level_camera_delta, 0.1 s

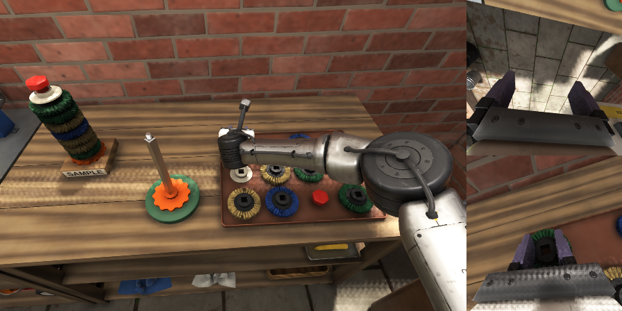R 15 500 512, 7 50 86, 100 0 -8, 37. L -410 234 67, 0 100 0, 100 0 6, 94. Camera 580, 0 77 64, 100 0 0

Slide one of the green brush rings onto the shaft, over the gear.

R488449489500491500463 L500500500
